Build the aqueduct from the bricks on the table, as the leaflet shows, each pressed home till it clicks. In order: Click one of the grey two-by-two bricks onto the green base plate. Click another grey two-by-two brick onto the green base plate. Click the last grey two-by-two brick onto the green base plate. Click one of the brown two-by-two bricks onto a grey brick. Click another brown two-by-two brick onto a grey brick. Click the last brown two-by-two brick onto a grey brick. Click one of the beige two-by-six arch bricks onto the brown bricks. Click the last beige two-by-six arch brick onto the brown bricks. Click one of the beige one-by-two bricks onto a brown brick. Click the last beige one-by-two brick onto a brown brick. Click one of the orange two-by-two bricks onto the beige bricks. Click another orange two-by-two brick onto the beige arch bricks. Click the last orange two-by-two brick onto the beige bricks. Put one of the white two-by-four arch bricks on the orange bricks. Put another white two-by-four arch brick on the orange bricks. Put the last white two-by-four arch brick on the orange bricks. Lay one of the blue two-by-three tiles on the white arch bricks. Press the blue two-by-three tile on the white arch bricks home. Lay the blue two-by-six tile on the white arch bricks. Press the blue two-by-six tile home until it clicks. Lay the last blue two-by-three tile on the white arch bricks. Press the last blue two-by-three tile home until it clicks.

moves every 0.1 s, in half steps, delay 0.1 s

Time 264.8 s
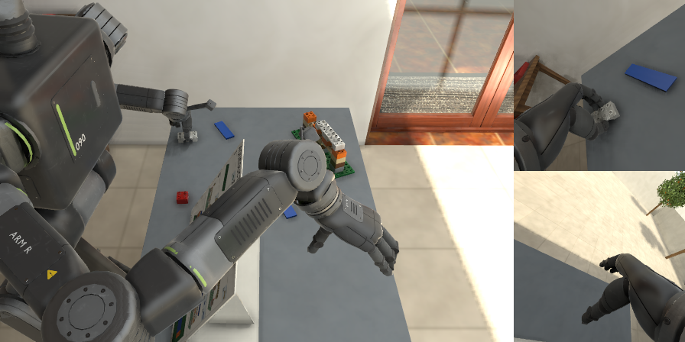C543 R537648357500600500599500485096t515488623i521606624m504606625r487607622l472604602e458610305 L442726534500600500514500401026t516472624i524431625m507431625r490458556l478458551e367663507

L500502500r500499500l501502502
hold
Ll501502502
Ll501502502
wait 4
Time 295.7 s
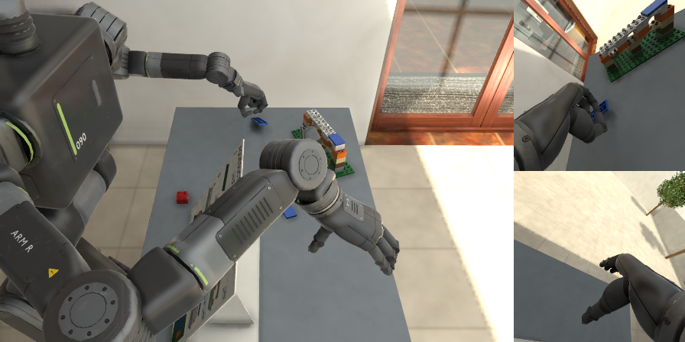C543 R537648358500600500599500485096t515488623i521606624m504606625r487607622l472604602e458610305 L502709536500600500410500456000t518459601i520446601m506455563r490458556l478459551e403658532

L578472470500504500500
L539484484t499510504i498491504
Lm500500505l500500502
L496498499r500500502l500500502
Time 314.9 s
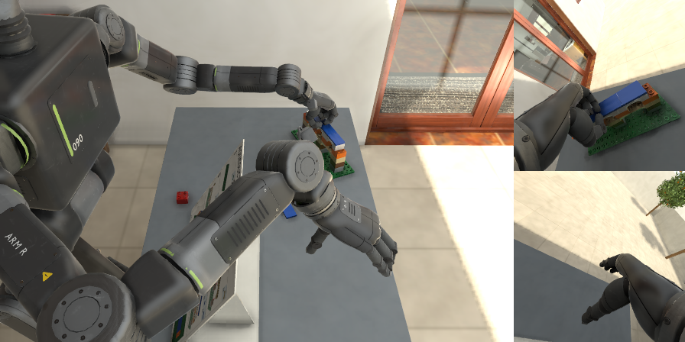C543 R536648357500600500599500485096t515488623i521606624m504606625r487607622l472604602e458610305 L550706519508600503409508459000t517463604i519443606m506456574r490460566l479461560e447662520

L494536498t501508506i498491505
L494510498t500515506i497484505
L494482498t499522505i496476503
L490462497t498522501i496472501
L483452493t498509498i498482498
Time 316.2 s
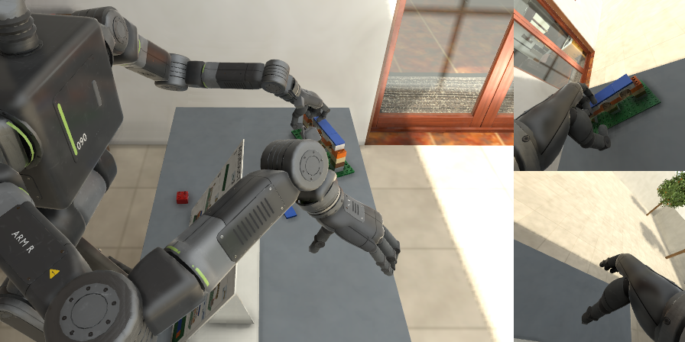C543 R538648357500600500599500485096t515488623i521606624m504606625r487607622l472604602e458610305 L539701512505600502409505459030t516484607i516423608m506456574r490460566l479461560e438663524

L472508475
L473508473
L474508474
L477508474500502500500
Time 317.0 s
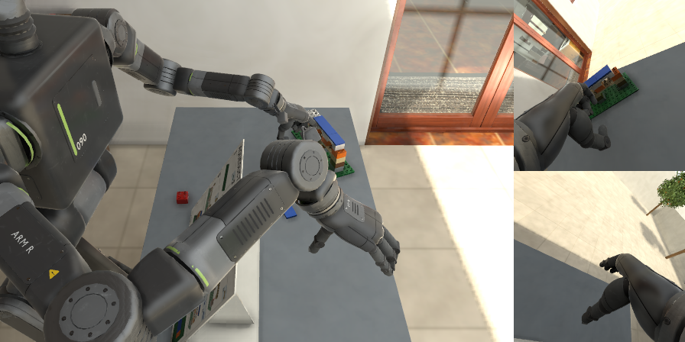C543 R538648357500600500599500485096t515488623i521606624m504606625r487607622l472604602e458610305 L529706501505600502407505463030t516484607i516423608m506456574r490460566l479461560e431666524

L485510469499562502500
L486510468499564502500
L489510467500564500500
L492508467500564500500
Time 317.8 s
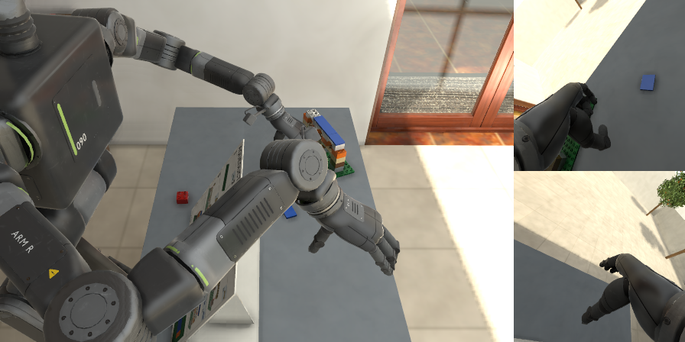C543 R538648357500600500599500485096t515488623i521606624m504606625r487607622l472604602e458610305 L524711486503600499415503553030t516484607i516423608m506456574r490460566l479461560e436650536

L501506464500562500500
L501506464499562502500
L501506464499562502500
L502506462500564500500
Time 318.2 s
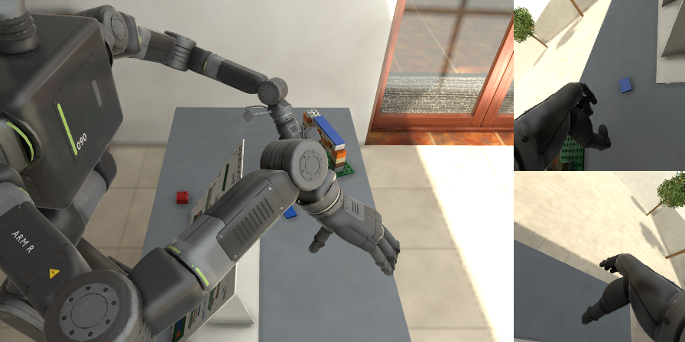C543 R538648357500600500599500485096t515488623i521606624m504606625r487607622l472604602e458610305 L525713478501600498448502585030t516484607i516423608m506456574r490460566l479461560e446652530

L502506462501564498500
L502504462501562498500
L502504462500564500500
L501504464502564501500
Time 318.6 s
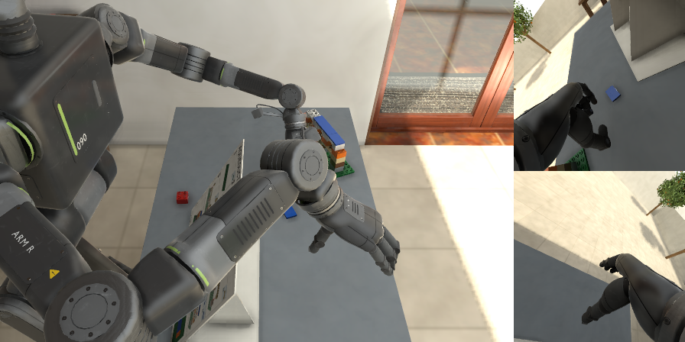C543 R538648357500600500599500485096t515488623i521606624m504606625r487607622l472604602e458610305 L526715471501600498491502600030t516484607i516423608m506456574r490460566l479461560e457655520

L500506463503562500500
L497506463503562500500
L497506463503562500500
L494504464500562500500
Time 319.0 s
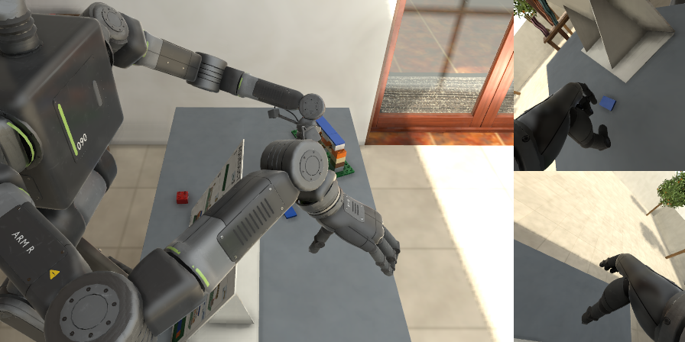C543 R538648357500600500599500485096t515488623i521606624m504606625r487607622l472604602e458610305 L526717464500600499532501595030t516484607i516423608m506456574r490460566l479461560e466655511

L491506464500562500500
L487506466501562498500
L485506469503562500500
L483510476503560500500
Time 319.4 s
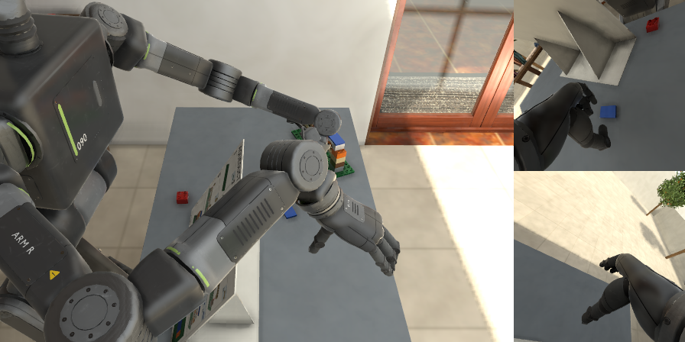C543 R538648357500600500599500485096t515488623i521606624m504606625r487607622l472604602e458610305 L525718456500600499571501571030t516484607i516423608m506456574r490460566l479461560e475653497

L484518481501554498500
L488524489501544498500
L492532497500524500500
L496530499
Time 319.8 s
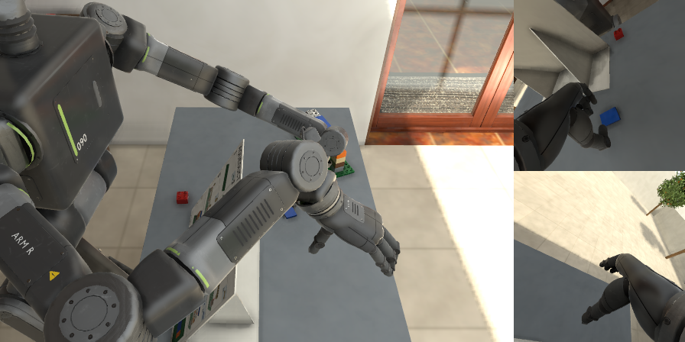C543 R538648357500600500599500485096t515488623i521606624m504606625r487607622l472604602e458610304 L522723452500600500593500536030t516484607i516423608m506456574r490460566l479461560e480652485

L497518500500500500500
hold
hold
L498512499
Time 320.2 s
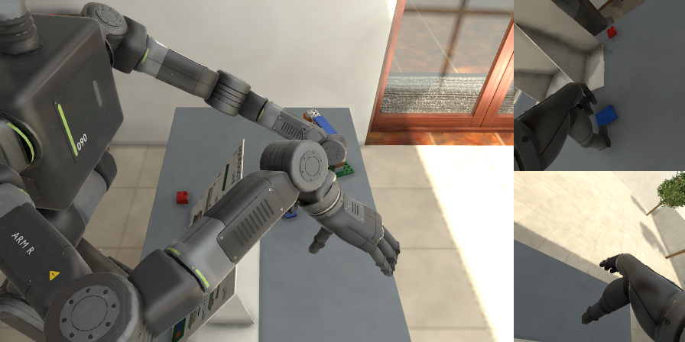C543 R538648357500600500599500485096t515488623i521606624m504606625r487607622l472604602e458610304 L522727452500600500594500535030t516484607i516423608m506456574r490460566l479461560e480653484

L497526500500502500500
L497528500
L500520500
L499512502
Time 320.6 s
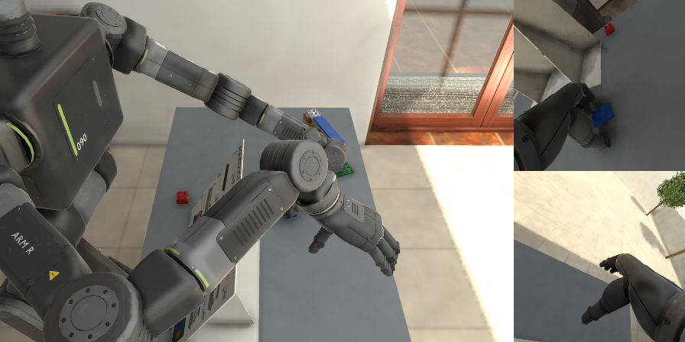C543 R538648357500600500599500485096t515488623i521606624m504606625r487607622l472604602e458610304 L522732452500600500594500534030t516484607i516423608m506456574r490460566l479461560e481653478

L497506500
L497504500
hold
hold
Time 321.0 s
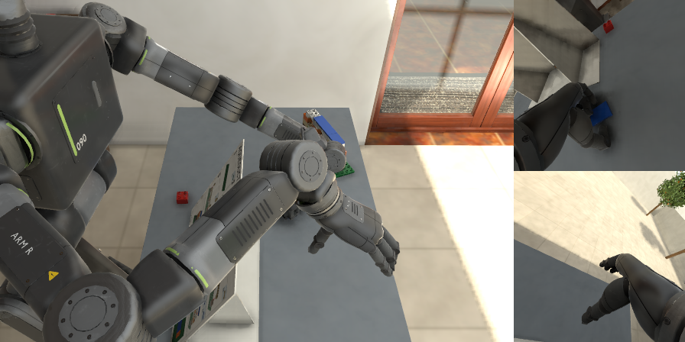C543 R537648357500600500599500485096t515488623i521606624m504606625r487607622l472604602e458610305 L522733452500600500594500534029t516484607i516422607m506456574r490460566l479461560e481653477

Lt500498499i500503500
Lt501492499i501508500
Lt501488500i501512501
Lt501493501i500503501
L496502502t501496499i501504499m500500498r500500499l500500498
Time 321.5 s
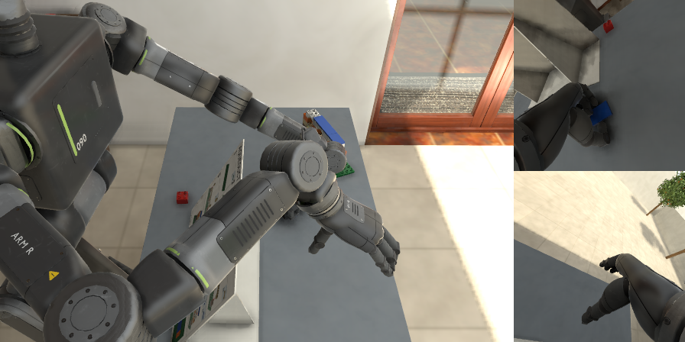C543 R538648357500600500599500485096t515488623i521606624m504606625r487607622l472604602e458610305 L522733452500600500594500534017t516475606i517431607m506456574r490460566l479461560e481653477

Lt501491496i502509495m500500497r500500497l500500497
Lt501487495i502514494m500500497l501500497
Li502512495m500500497r500500497l501499497
Lt502484494i503515494m500500497r500500497
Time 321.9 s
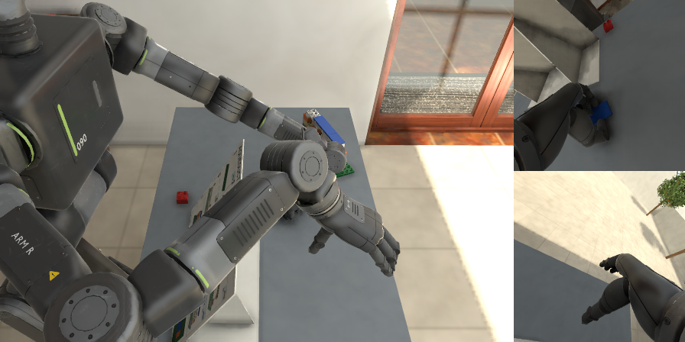C543 R538648357500600500599500485096t515488623i521606624m504606625r487607622l472604602e458610305 L522733452500600500594500534015t517474606i517431606m506456572r490460563l479461557e481653477

Li503516494m500500497r500500497l500500498
Lt502484494m500500497r500500497l500500498
Lm500500497l500500498
Li502516493m500500497r500499497l500499498
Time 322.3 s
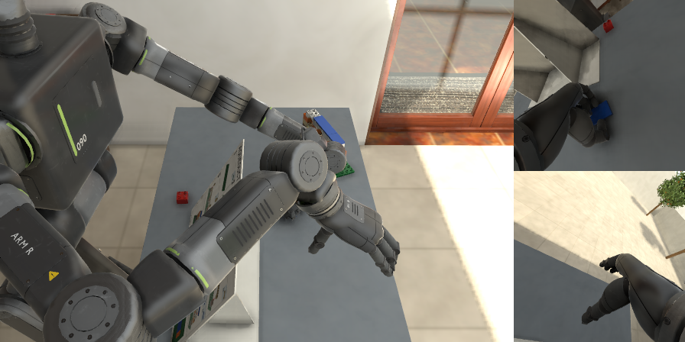C543 R538648357500600500599500485096t515488623i521606624m504606625r487607622l472604602e458610304 L522733452500600500594500534015t517474606i518432607m506456567r490460560l479460554e481653477

hold
Lm500500497l500499498
Lm500499498r499499499
hold
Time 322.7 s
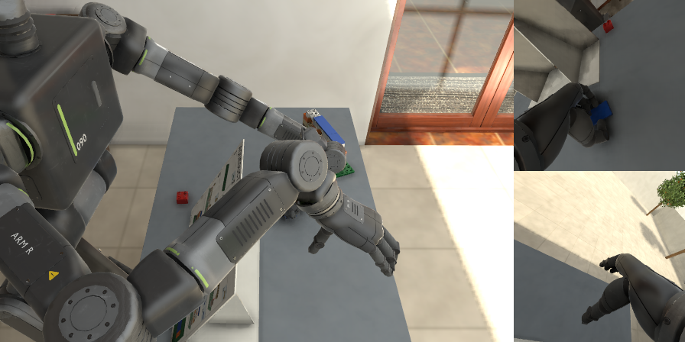C543 R538648357500600500599500485096t515488623i521606624m504606625r487607622l472604602e458610305 L522733452500600500594500534015t517474606i517432607m506456564r490459557l479459552e481653477

L496498502
L496474502m500500499r500498499l500499500
L496446502500496500500
L499424502500486500500e493488564
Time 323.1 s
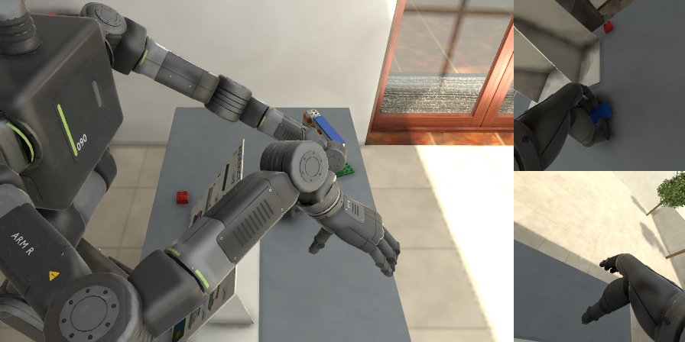C543 R538648357500600500599500485096t515488623i521606624m504606625r487607622l472604602e458610305 L522731452500600500594500534016t517474607i517432607m506455563r490458556l478459551e481653479

L498414503500472500500
L499418509500456500500
L501428516500444500500
L506438526499440502500
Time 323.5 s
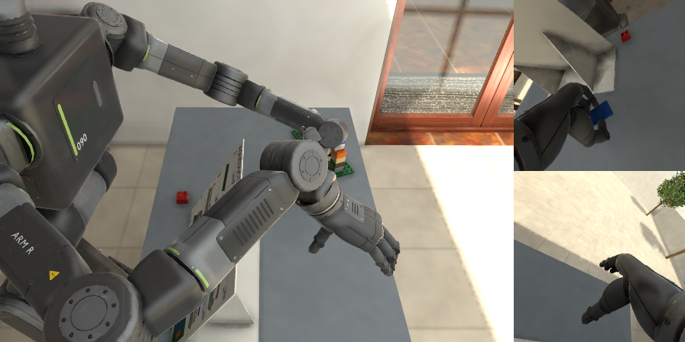C543 R538648357500600500599500485096t515488623i521606624m504606625r487607622l472604602e458610304 L522715453501600501586499552015t518474607i517432607m506455562r490457556l478458551e478651494

L509442536497438500500
L512452545498438499500
L513458554500438500500
L514468559499440502500
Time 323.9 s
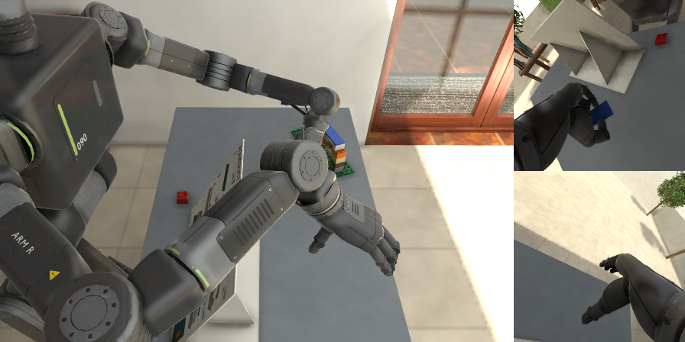C543 R538648357500600500599500485096t515488623i521606624m504606625r487607622l472604602e458610304 L525702462501600500550499587015t518474607i517432607m506455562r490457556l478458551e469650513

L514474559500440500500
L516478563500438500500e458484558
L516482563500438500500e457482556
L518486564498440499500e457482550
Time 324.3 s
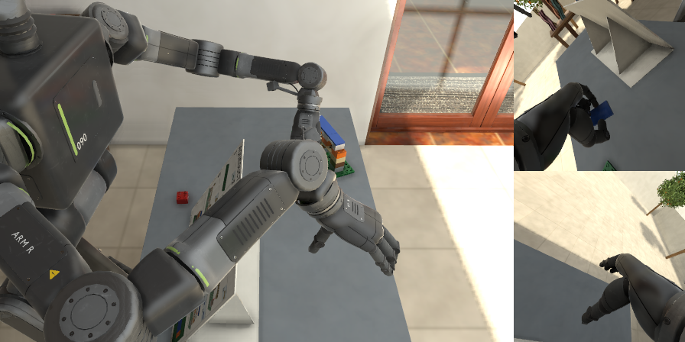C543 R538648357500600500599500485096t515488623i521606624m504606625r487607622l472604602e458610304 L527697473500600500512500599015t518474607i517432607m506455562r490457556l478458551e462648522

L516488563500440497500e456484544
L516490563501440498500
L516492563500440500500
L518492564500440500500
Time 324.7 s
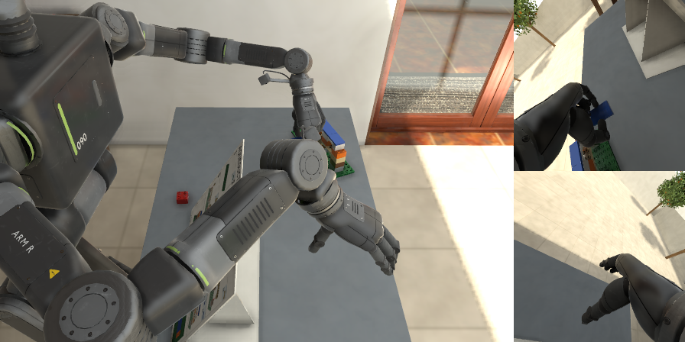C543 R538648358500600500599500485096t515488623i521606624m504606625r487607622l472604602e458610305 L531695487500600500468500595015t518474607i517432607m506455562r490457556l478458551e452645531

L516492566501438498500
L515494565501438498500
L516496563500438500500
L518496564500438500500t500484492i503515494
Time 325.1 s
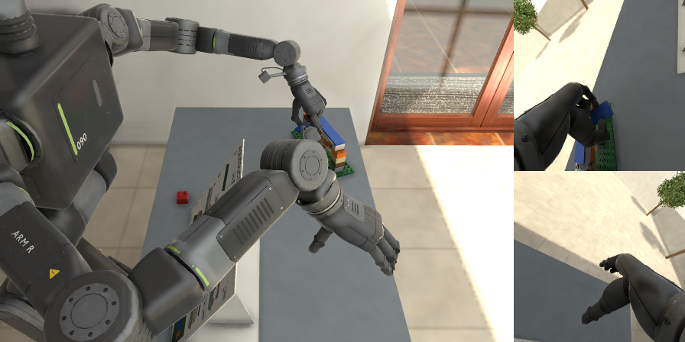C543 R538648358500600500599500485096t515488623i521606624m504606625r487607622l472604602e458610305 L535694501500600500430500571015t518474607i517432607m506455562r490457556l478458551e445640538

L518496564501440498500
L518498564501440498500
L516498563501438498500
L516500563500438500500
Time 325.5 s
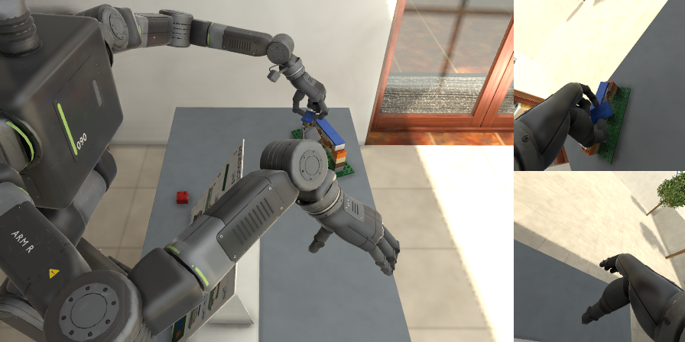C543 R538648357500600500599500485096t515488623i521606624m504606625r487607622l472604602e458610305 L540694517500600500404500528015t516473607i518432608m506455562r490457556l478458551e441636541

L516502563500438500500t501486494i501515493
L516504563500438500500
L516508561501440498500i502514493
L510524544503452500500
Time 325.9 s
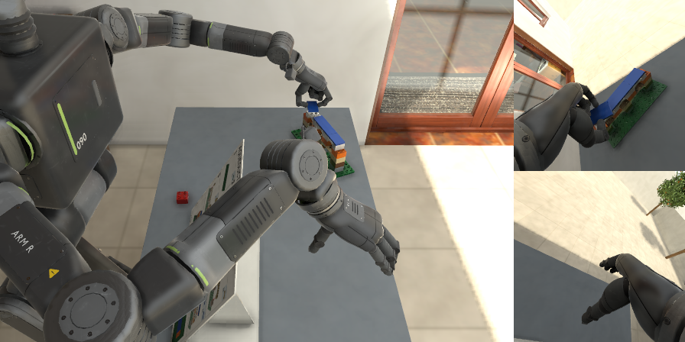C543 R538648357500600500599500485096t515488623i521606624m504606625r487607622l472604602e458610305 L543695531500600499401500484015t516474607i517432608m506455562r490457556l478458551e442639540

L505538524502466501500
L501542508500482500500
L499534502
L496520499
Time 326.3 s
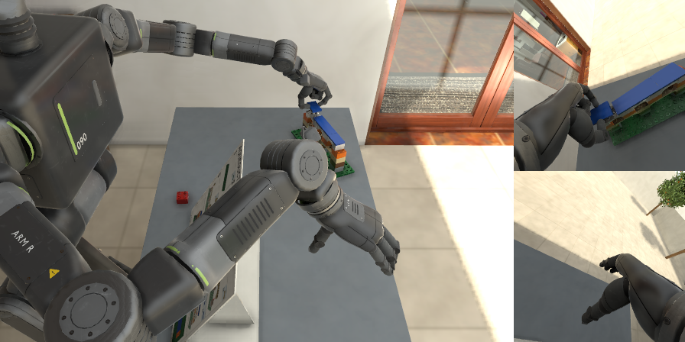C543 R538648357500600500599500485096t515488623i521606624m504606625r487607622l472604602e458610305 L545702536500600499407500463015t516474607i518432608m506455562r490457556l478458551e444643537

L497504498503500500500
hold
hold
hold
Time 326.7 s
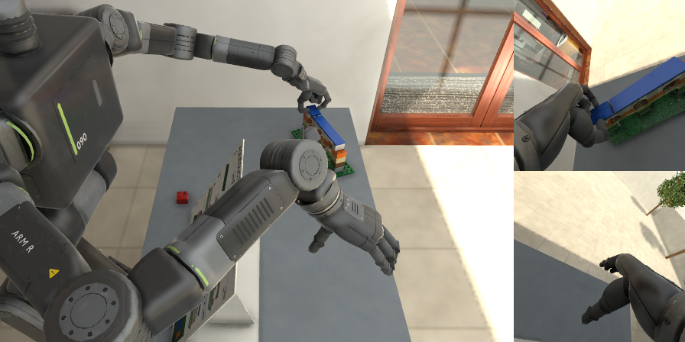C543 R538648357500600500599500485096t515488623i521606624m504606625r487607622l472604602e458610304 L545705536500600501407500463015t516474607i518432608m506455562r490457556l478458551e444644536

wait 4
L498498499497498498500
L499498502495496496500
L499498502495496496500
L499498502495498496500
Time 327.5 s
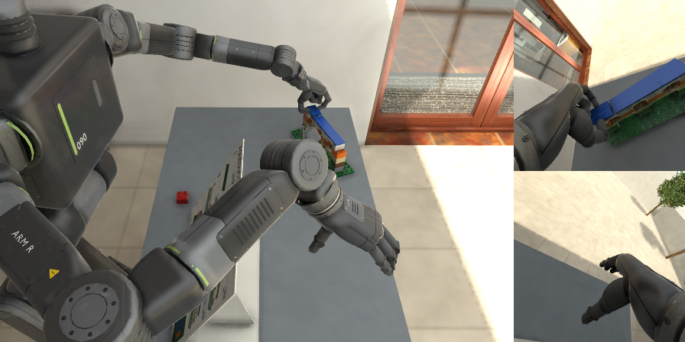C543 R538648357500600500599500485096t515488623i521606624m504606625r487607622l472604602e458610305 L545705536502600498408501462015t516474607i518432608m506455562r490457556l478458551e443645536

L498498499495498496500
L497496500495496496500
L498496499
L498498499
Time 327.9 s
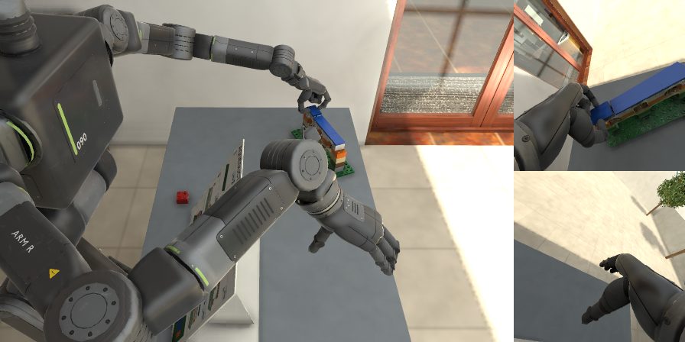C543 R538648357500600500599500485096t515488623i521606624m504606625r487607622l472604602e458610305 L545705536504600495408502460015t516474607i518432608m506455562r490457556l478458551e443645536

L498502499
L498504499
L498504499
L500502497
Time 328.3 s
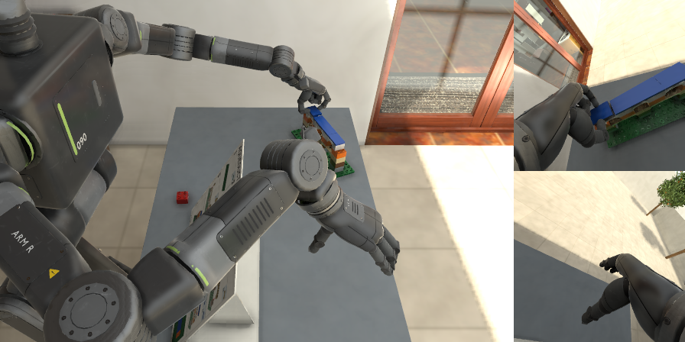C543 R538648357500600500599500485096t515488623i521606624m504606625r487607622l472604602e458610305 L545706537504600495409502459015t516474607i518432608m506455562r490457556l478458551e443645536

hold
hold
R498498499
Lt503485494
L497500498
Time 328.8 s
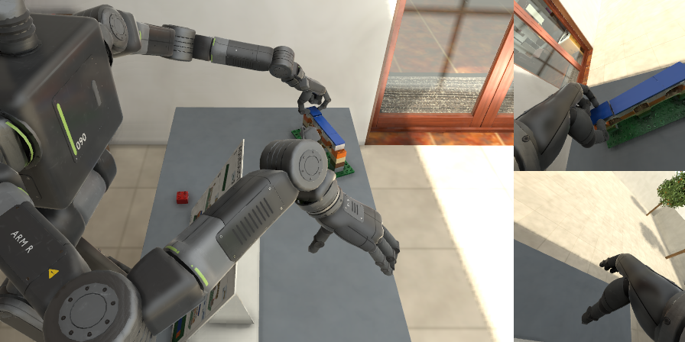C543 R538648357500600500599500485096t515488623i521606624m504606625r487607622l472604602e458610305 L545706537504600495409502459015t516474606i518432608m506455562r490457556l478458551e443645536

L497498498
L498496496
L499496494
L497496493500502500500
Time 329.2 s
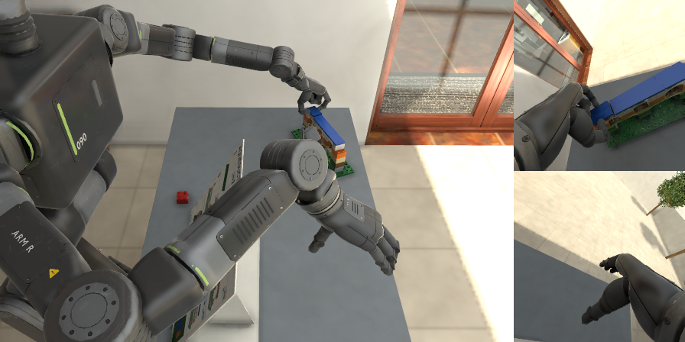C543 R538648358500600500599500485096t515488623i521606624m504606625r487607622l472604602e458610305 L545706536504600495409502459015t518474607i518432608m506455562r490457556l478458551e443645536

L499498494
L498500496
hold
hold
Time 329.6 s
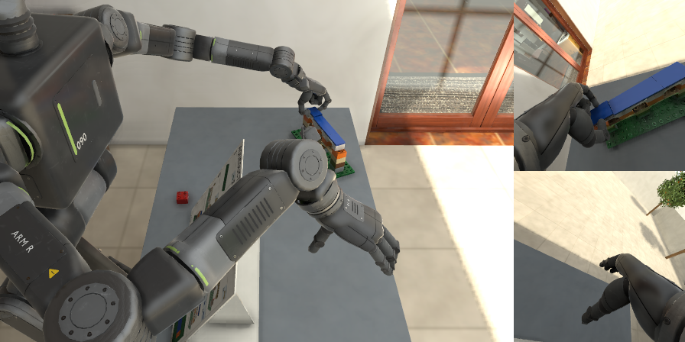C543 R538648357500600500599500485096t515488623i521606624m504606625r487607622l472604602e458610304 L545706536504600494408502460015t518474607i518432608m506455562r490457556l478458551e443645536

hold
L498498499
L498496499500504500500
L497496498500508500500
L497498498
L498500499
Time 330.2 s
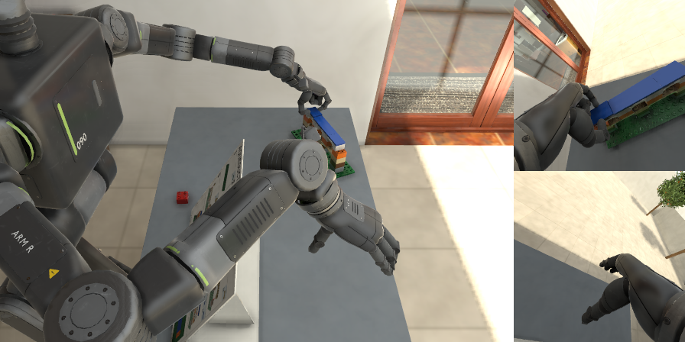C543 R538648357500600500599500485096t515488623i521606624m504606625r487607622l472604602e458610305 L545706536504600494407501463015t518474607i518432608m506455562r490457556l478458551e443645536

L498500499
hold
hold
Lt500489496i501511495
Lt500496499i500504499
